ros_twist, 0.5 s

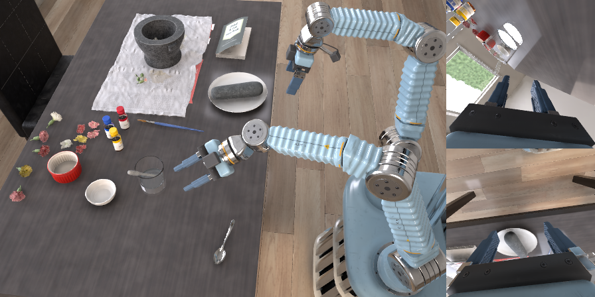R 427 -276 128, 26 0 -97, -5 100 -1, 94. L 687 128 121, 83 33 -46, -54 70 -47, 46. Camera 465 785 1046, 11 -63 -77, -99 -13 -3

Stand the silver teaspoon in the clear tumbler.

right_twist: {linear: {x: 0.000, y: 0.000, z: 0.000}, angular: {x: 0.00, y: 0.00, z: 0.00}}
right_gripper: {position: 0.094}
left_twist: {linear: {x: -0.127, y: 0.073, z: -0.065}, angular: {x: -0.69, y: 0.91, z: 0.34}}
left_gripper: {position: 0.046}
